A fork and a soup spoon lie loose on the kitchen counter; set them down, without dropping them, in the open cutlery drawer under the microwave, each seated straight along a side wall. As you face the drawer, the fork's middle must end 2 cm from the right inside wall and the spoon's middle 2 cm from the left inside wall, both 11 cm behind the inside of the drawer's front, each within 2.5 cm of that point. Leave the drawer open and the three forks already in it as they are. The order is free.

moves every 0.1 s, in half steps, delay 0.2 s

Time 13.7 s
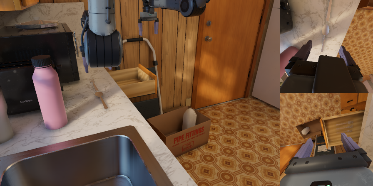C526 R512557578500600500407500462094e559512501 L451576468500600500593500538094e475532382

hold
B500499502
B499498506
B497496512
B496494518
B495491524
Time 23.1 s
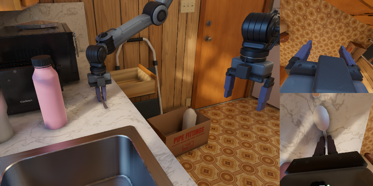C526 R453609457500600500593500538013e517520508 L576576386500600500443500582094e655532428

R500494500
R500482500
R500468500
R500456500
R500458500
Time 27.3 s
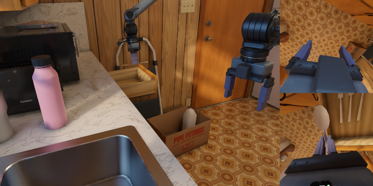C526 R489603571508598481463521591013e540489597 L576576386500600500443500582094e655532428

hold
hold
hold
hold
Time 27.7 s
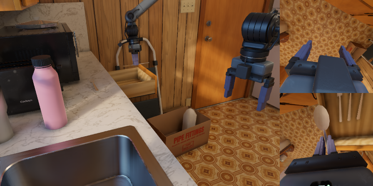C526 R490604571508598481464520591013e541489597 L576576386500600500443500582094e655532428

R500506500e504510500 L500506500e500506500
R500516500e504520500 L500516500e500516500
R502526499e503528501 L500526500e500528500
R499534498e500536500 L500536500e500536500
R500544500e499544498 L500544500e501540502
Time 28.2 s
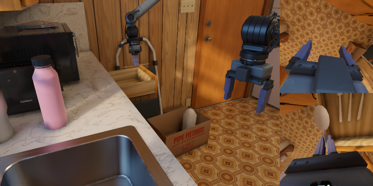C526 R490607571508598481464520591013e541493596 L576580386500600500443500582094e655535428

R500552500e497548495 L500552500e500540504
R500548500e498544497 L500548500e499540503
R500542500e500540500 L500540500e500540500
R500538500e501540502 L500538500e500540500
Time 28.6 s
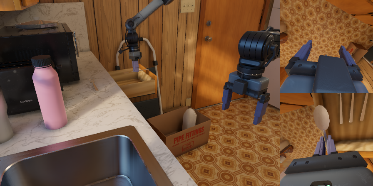C526 R490618571508598481464521591013e541503596 L576590386500600500443500582094e655544429

R500540500e500540500 L500540500e500540500
R500538500e501538502 L500538500e500540500
R498538501e501540502 L500538500e500540500
R498540501e500540500 L500542500e500540500
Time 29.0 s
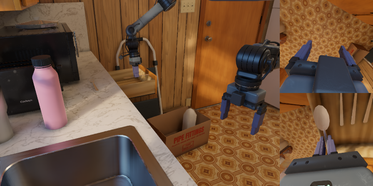C526 R490627571508598481464520591013e541512596 L576599386500600500443500582094e655553429

R500540500e500540500 L500540500e499540498
R500540500e501540502 L500538500e499540498
R500540500e501540502 L500540500e500542500
R500542500e500542500 L500542500e500542500
